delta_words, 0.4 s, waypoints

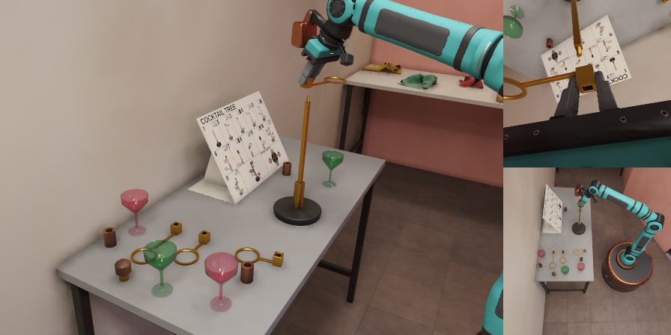R 165 279 1207, -33 88 34, -72 0 -69, 24. Camera 707, 2 42 91, 100 -4 0

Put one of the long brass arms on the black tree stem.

R right 10 down 68 near 4 tipnear 1 ccw 2 tipright 1 close 5
